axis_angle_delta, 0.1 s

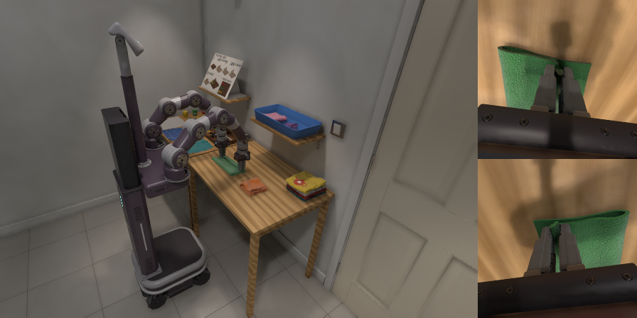R 528 -73 29, 1 4 -100, -100 -1 -1, 12. L 506 141 30, -1 -3 -100, 100 1 -1, 11. Base. Camera -291 -1288 951, 47 72 -50, 84 -54 2

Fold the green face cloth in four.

right position: 0.6 0.0 0.0; rotation: -0.76 0.65 0.02 0.4; gripper: 1.8
left position: 0.5 0.0 0.0; rotation: -0.73 0.69 0.02 0.4; gripper: 1.7
base: 0.0 0.0 0.0
